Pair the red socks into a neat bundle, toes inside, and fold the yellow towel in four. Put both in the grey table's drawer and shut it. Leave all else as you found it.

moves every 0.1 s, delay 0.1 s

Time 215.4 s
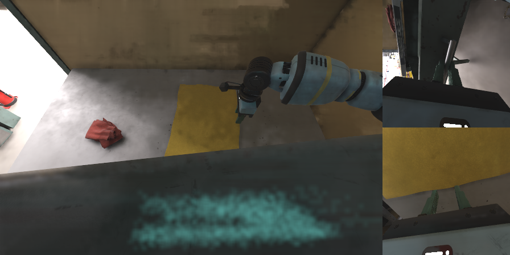C560 R549625334500600500513500599040e616556299 L394667188504556583499583444012e374586197

hold
L500500500500500500500
hold
hold
hold
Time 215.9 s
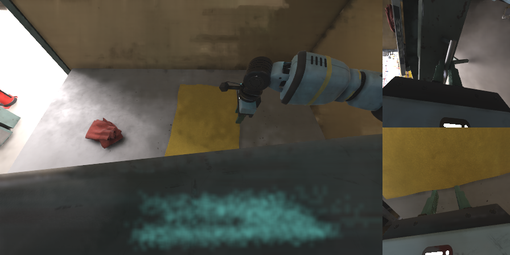C560 R550625334500600500513500599040e616556299 L395667186504557582500582443012e375586197

L499500500500500500510
L499500500500500500506
hold
hold
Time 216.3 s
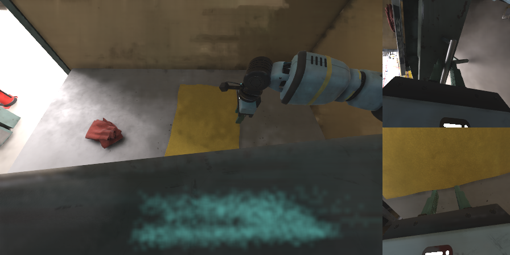C560 R549625334500600500513500599040e616556299 L394667186504557582500582443018e375586197

L500501500500500501518
L499502500499500502500
L498502499499500502500
hold
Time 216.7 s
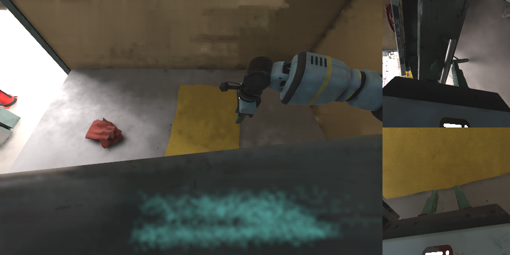C560 R549625334500600500513500599040e616556299 L394667186503557582498582443035e375586197

L499496496e499495494
L499488487e497489487
L499476481e494481484
L500463486500500500503e487472491
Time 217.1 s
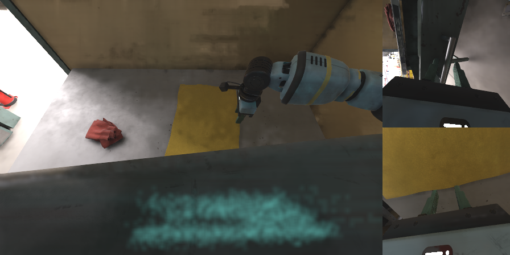C560 R549625334500600500513500599040e616556299 L393665184502557582498582443036e374584194

L501454496500500500504e482466499
L501453503500501500500e481464504
L501458513
L500469525
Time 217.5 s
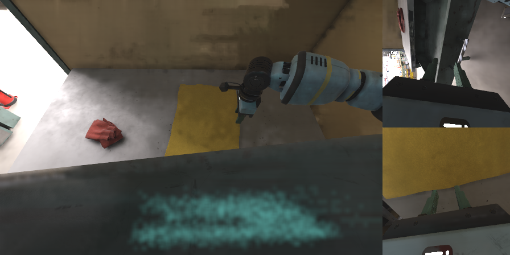C560 R549625334500600500513500599040e616556299 L394647181502558581497581442040e367570193

L499481537
L497491547501500500500
L497497553
L497498554500500500500
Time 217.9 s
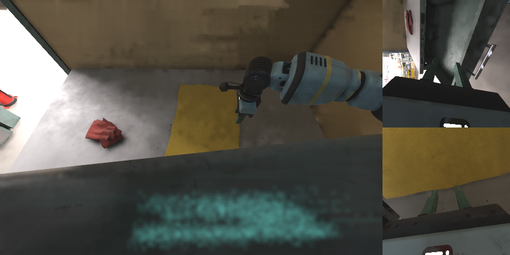C560 R549625334500600500513500599040e616556299 L393638193502558581497581442040e361557201

L497498554
L497498554
L497498554500500501500
L498498554
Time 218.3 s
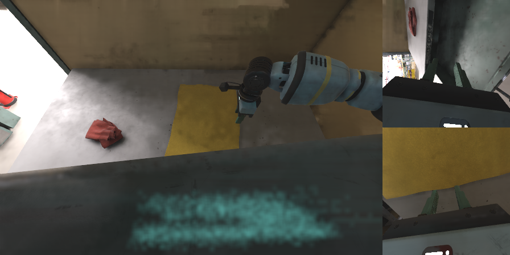C560 R549625334500600500513500599040e616556299 L392637219501558582498582442040e357545209

L500497553499500500500
L503496552498500500500
L506496551497500501500
L509495550495499501500
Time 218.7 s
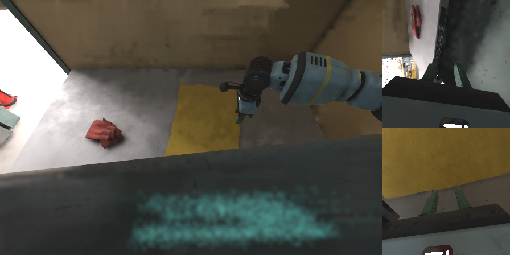C560 R549625334500600500513500599040e616556299 L392637240501559581497581441040e357537213

L513493549494499500500
L517491548493500500500
L519491546493500500500
L520491542493499500500
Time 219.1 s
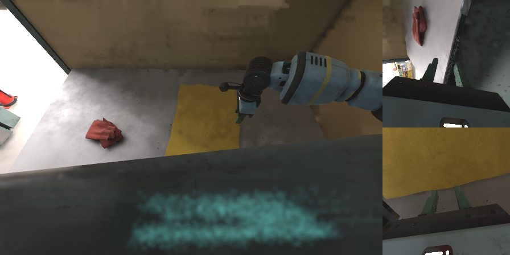C560 R549625334500600500513500599040e616556299 L398634264500566575497575434040e357533214

L520492540492499500500
L519492539492500500500
L519492539492500500500
L521492541492499500500
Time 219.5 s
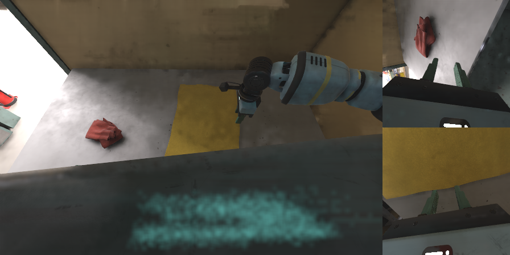C560 R549625334500600500513500599040e616556299 L407630283500573568497568427040e356539216

L522491543491499500500
L525492542491499500500e510554529
L528494539490500500500
L532496537490500500500
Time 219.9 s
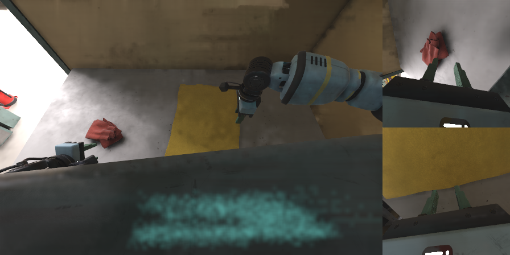C560 R549625334500600500513500599040e616556299 L415626299500580560497560420040e359559223

L535498534489500500500
L539500530489501500500
L543502527489502500500
L546503525489502501500e540520557
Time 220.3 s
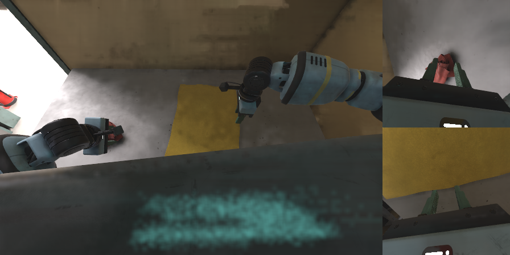C560 R549625334500600500513500599040e616556299 L432625316500589545495545411040e371580245

L548504524488501501500e543513556
L548504523488501500500
L548504522488502500500
L548504522488502501500
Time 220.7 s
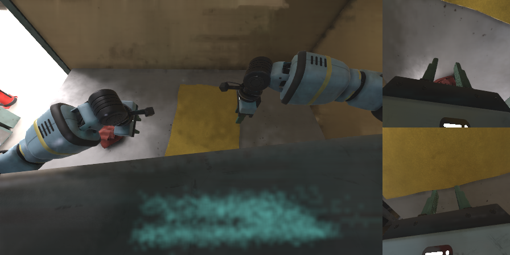C560 R549625334500600500513500599040e616556299 L450626325499595530493530405040e390587268

L548504522488502501500
L548504522488502500500
L548503522489502500500
L541503518491502500500
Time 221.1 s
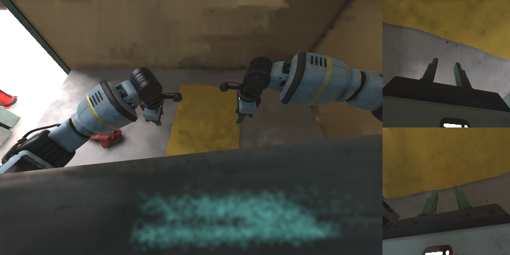C560 R549625334500600500513500599040e616556299 L471628335498599513489512401040e413586285

L530502513493501500500
L517501508496500500500
L506500503499500500500
hold
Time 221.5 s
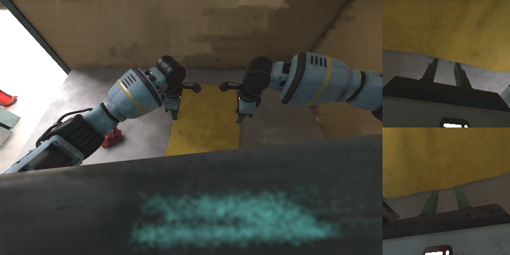C560 R549625334500600500513500599040e616556299 L487629342498600499487498401040e430582292

hold
R500511499 L500508500
R501521499 L502516500501500499500
R501525499 L502519499
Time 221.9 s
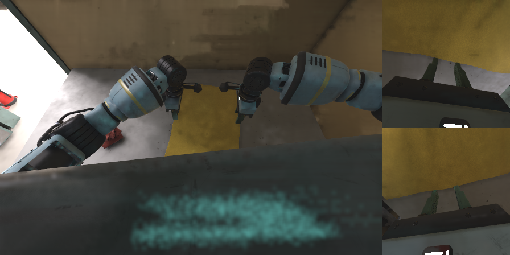C560 R549626334500600500513500599040e616557299 L487630342498600499487499401040e431583292

R501523499 L502518499500500499500
R502524498 L502518498500500499500
R502523499 L502517499501500499500
R501514499 L501510499
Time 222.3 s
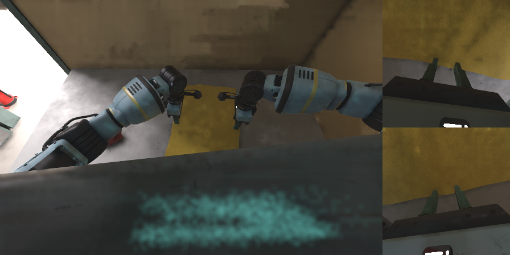C560 R550637333500600500513500599040e615562298 L488638342499600499487499401040e431586290

hold
R500500500 L500500500
hold
L500500500
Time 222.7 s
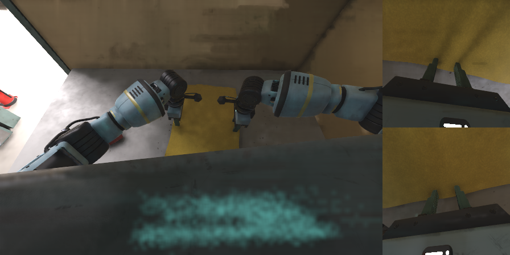C560 R550641333500600500513500599040e614563298 L488641342500600500487500401040e431587289

hold
hold
L500499500
hold
hold
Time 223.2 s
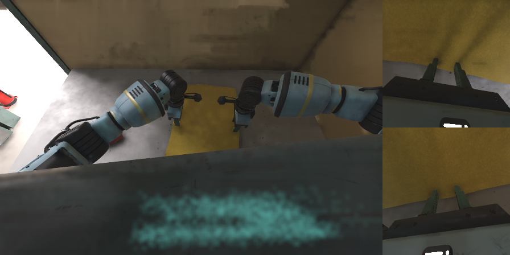C560 R550641333500600500513500599040e614564298 L488641342500600500487500401040e431587289

hold
L500501500
R500502500 L500502500
R500503500 L500503500
R500504500 L500503500
R500503500 L500503500
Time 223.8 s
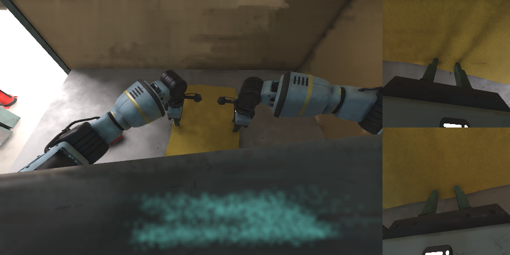C560 R550641333500600500513500599040e614564298 L488641342500600500487500401040e431587289

R500503500 L500503500
R500503500 L500503500
R500504500 L500503500
R500504500 L500504500
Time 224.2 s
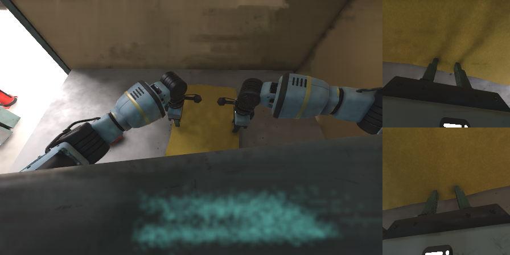C560 R550643333500600500513500599040e614564298 L488642342500600500487500401040e432588289

hold
R500504500500500500490 L500503500500500500490
R500503500500500500490 L500503500500500500490
R500503500500500500490 L500503500500500500490
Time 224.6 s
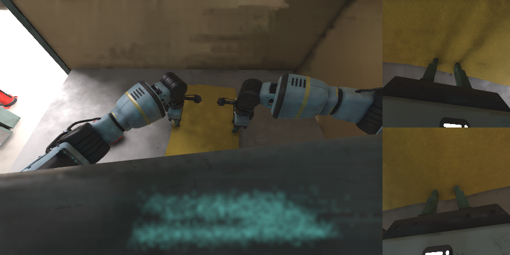C560 R550643334500600500513500599032e614565298 L488643342500600501487501401040e432588289

R500503500500500500490
R501503500500500500490 L500503500499500500490
R501503500500500500490 L500503500499500500490
R501503500500501500493 L500503500500500500490
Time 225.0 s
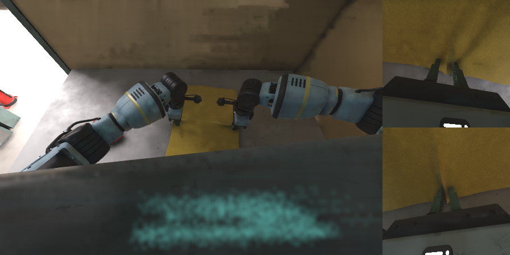C560 R550643334500600500513500599014e614565298 L489643342500600501487501401030e432588289

R501503500500501500494 L499503500500500500490
L499503500500500500491
L499503500500500500494
L499503500500500500495
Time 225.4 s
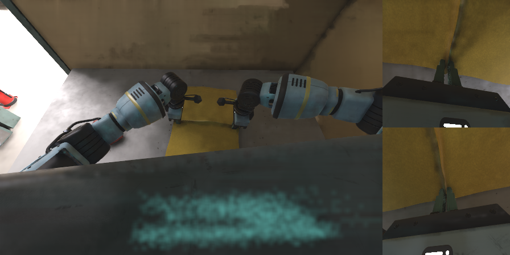C560 R550643334500600500514500599005e614565298 L489643342500600500487500401009e432588289

R501503500500500500490
hold
hold
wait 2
R501492499 L499492501
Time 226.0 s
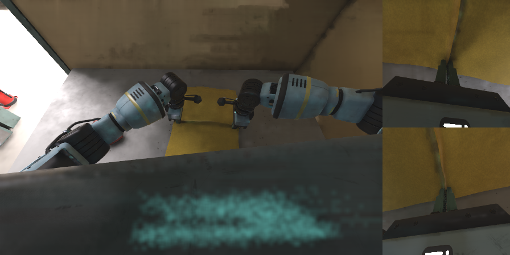C560 R550643334499600501514500599004e614565298 L489643342500600501486501401005e432588289

R501479499 L499480501
R500463501 L500463501500499500490
R500453500499500499500 L500453500
R500449500 L499449500499500500500
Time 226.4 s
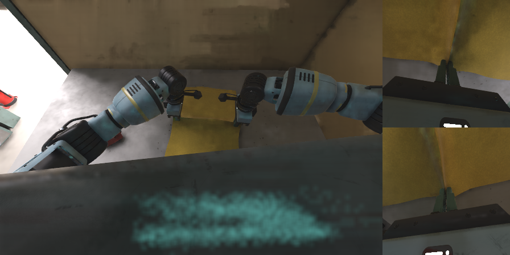C560 R550634333500600501514499599004e616561297 L489634342500600501487501401004e430585290

R500450500e504477502 L499450500e493470516
R500451501499499500500e503476503 L499450501e489459519
R498451503 L498451502e488454518
R494457506499499500500 L494456504499498500500e488456514
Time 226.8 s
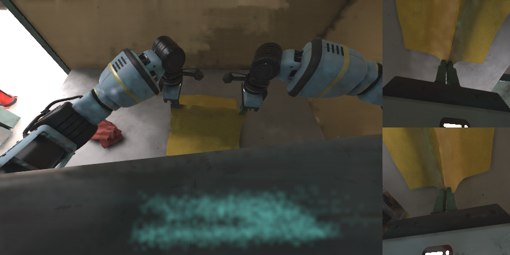C560 R550612334500600500513500599004e618551298 L488612342500600500487500401004e427573297

R489462511499498500500 L490461508499497500500e488459510
R484469518500496499500 L484469512499497500500e488465506
R480474524500496499500 L480474515500496500500e487470503
R477479528500495500500 L477478517500495500500e488474501
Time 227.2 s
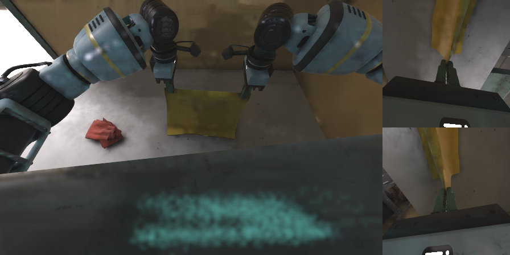C560 R546595338500600500510500600004e613544303 L484595345500600499490499400004e422555301

R474481531500494500500 L474481518500494500500e490480499
R474482531500494500500 L473483519500494500500
R473483531501494500500 L473483519500494500500
R474484531501495500500 L473484519500494500500
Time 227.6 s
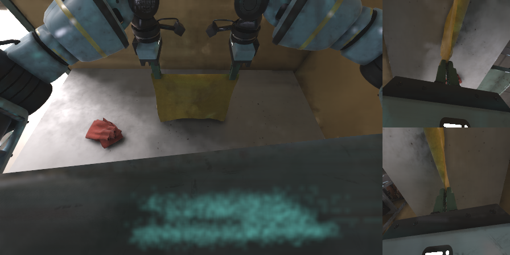C560 R535587352501600499502501600004e599540311 L473587353500600499498499400004e418547302

R474482531501495500500 L474482519500494500500
R473482531500494500500 L474483519500494500500
R475485529501494500500 L475485517501495501500
R482497516502496500500 L481496507502496501500
